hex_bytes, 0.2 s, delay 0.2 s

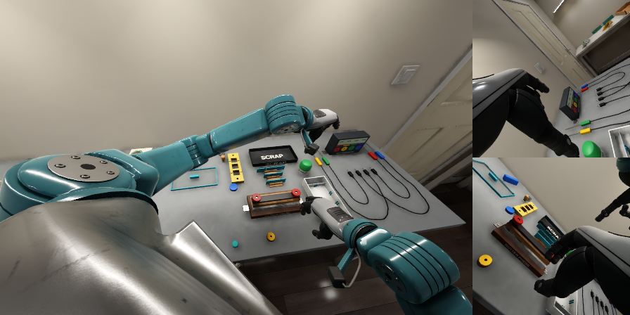R 210 439 185, 0 98 19, -20 -18 96, 41, tips 15 19 124, 24 75 126, 7 76 125. L 268 306 391, 40 89 23, -77 46 -44, 72, tips 15 12 123, 15 -106 124, 6 -43 74. Base. Head 42 45. Camera 578, 0 71 71, 100 0 0

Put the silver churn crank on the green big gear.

9758818F58B28366DE918800800800800800800800800800800800800800800800406800800800800800800800800800800800800800800
